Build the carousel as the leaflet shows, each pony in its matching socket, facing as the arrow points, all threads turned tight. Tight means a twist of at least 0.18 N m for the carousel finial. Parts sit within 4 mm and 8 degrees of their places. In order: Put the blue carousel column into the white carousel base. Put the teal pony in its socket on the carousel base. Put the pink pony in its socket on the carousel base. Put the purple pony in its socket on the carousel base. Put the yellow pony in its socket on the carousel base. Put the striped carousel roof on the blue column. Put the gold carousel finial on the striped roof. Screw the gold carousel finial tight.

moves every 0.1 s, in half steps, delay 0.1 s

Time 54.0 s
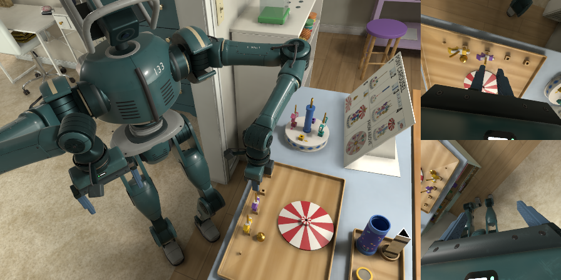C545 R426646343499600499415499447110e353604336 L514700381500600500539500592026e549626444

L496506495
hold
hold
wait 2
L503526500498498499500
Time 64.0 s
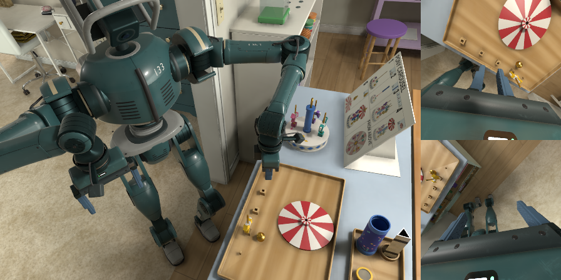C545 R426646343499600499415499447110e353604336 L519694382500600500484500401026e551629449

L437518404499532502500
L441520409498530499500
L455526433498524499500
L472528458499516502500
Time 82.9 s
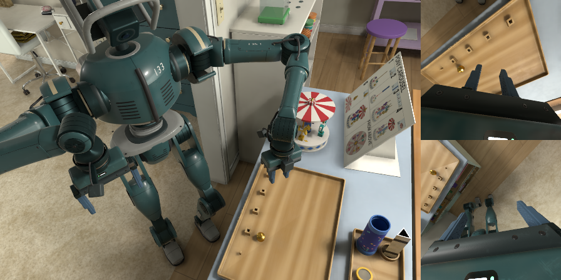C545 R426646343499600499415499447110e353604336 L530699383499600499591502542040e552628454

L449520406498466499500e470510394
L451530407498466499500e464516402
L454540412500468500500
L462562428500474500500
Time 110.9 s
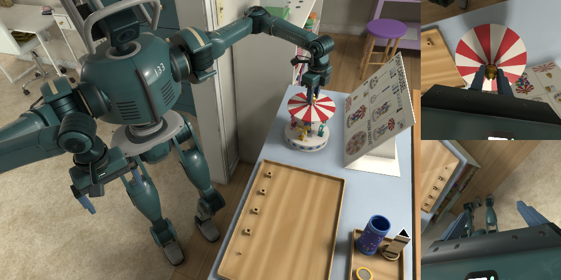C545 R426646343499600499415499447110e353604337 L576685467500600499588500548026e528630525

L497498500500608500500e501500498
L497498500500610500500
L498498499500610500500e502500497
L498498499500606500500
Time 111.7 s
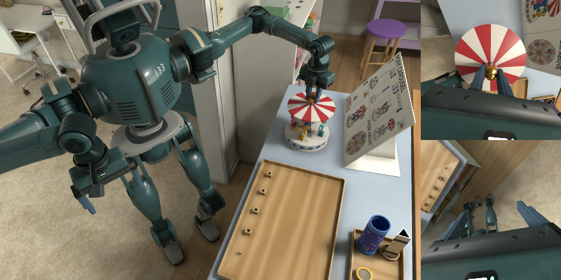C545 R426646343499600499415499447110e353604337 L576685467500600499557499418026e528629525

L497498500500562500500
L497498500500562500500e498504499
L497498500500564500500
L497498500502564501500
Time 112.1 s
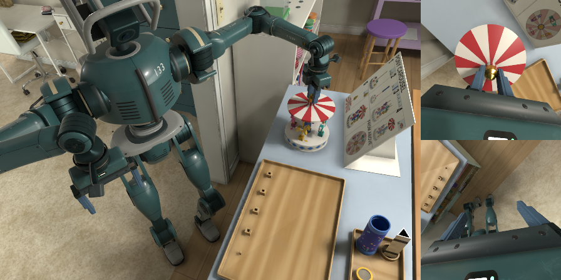C545 R426646343499600499415499447110e353604337 L575685466501600499508499400026e528629525

L497498500503562500500
L500498500501560498500
L500498500500552500500e500502500
L500498500500540500500
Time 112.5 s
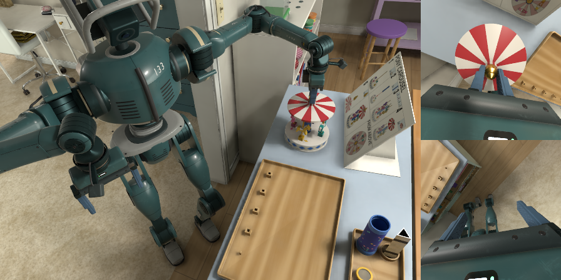C545 R426646343499600499415499447110e353604337 L575685467501600499469500405026e528629525

L500498500500528500500
L500498500500520500500
L500498500500514500500
L500498500500512500500
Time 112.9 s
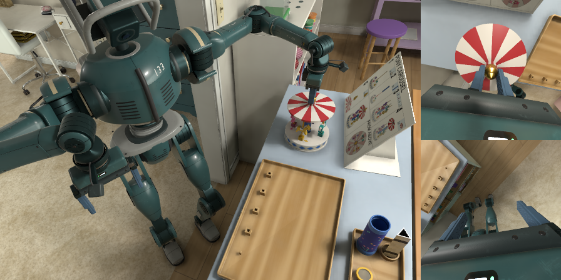C545 R426646343499600499415499447110e353604337 L575685467501600499458500409026e528629525

L500498500500508500500
hold
hold
L500498500500502500514
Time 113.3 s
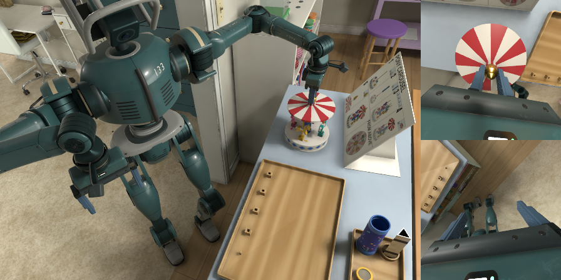C545 R426646343499600499415499447110e353604337 L575685467501600499455500411026e528629525

hold
hold
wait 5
L500502500
hold
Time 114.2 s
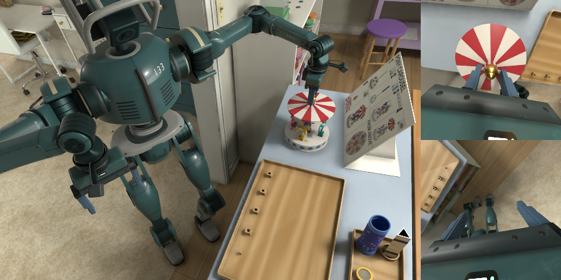C545 R426646343499600499415499447110e353604337 L575685467501600499455500411040e528629525

hold
hold
L500476500
L500450500
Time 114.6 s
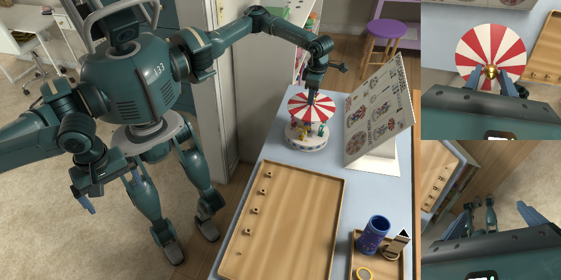C545 R426646343499600499415499447110e353604337 L575681467501600499455500411040e528629525

L496432499e501506498
L484428498e501508498
L456444499e486510512
L424464500e473502525
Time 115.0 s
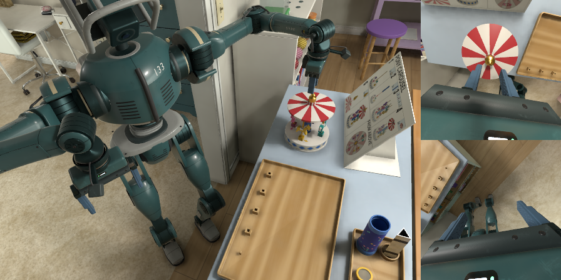C545 R426646343499600499415499447110e353603337 L571669466501600499454500411040e527630526

L406480501e462488534
L402492503e455478536
L419496501
L442500501
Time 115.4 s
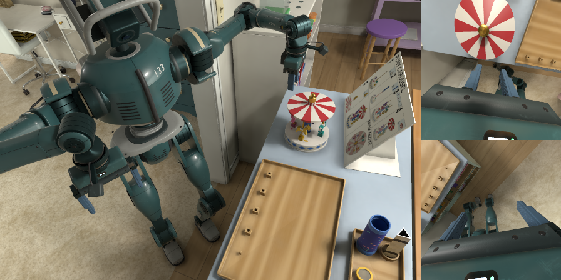C545 R426645343499600499415499447110e353604337 L552666467502600500455500411040e518627533

L470500500
hold
hold
hold
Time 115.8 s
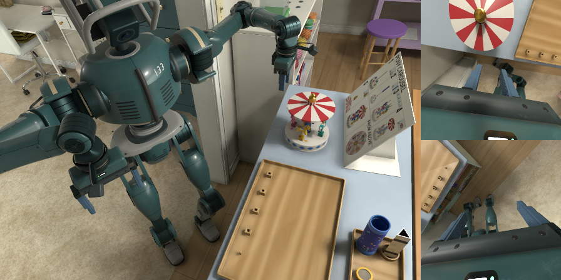C545 R426646343499600499415499447110e353604337 L548666467501600500455500411040e517627534

hold
hold
hold
hold
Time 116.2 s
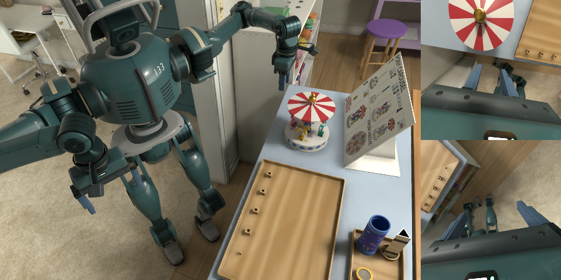C545 R426646343499600499415499447110e353604337 L548666467501600500455500411040e517627534

hold
hold
hold
hold
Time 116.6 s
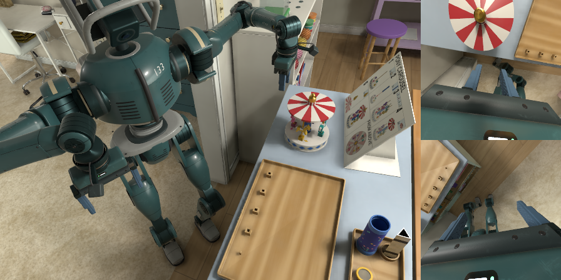C545 R426646343499600499415499447110e353604337 L548666467501600500455500411040e517627534

done
